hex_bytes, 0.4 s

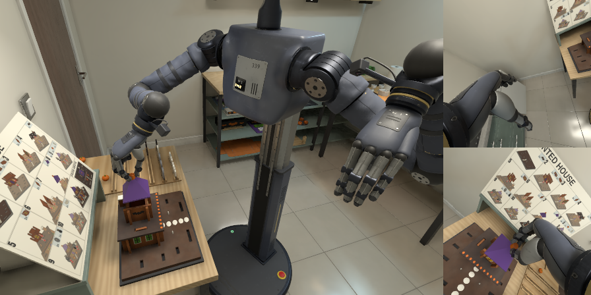R -253 467 575, 0 100 0, -86 1 -52, 7, tips 15 33 124, 24 56 126, 7 55 125, -10 43 56, -22 41 51. L 259 284 357, 0 100 0, 73 0 68, 96, tips 15 12 123, 21 -106 124, 4 -106 125, -13 -107 122, -28 -104 102. Base. Camera 731, 2 54 84, 100 -3 0

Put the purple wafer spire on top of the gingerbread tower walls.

8327F88A0800800800FFF800800800800800800800800800800800800800800800800800800800800800000800800800800800800800800800800800800800800800800800800
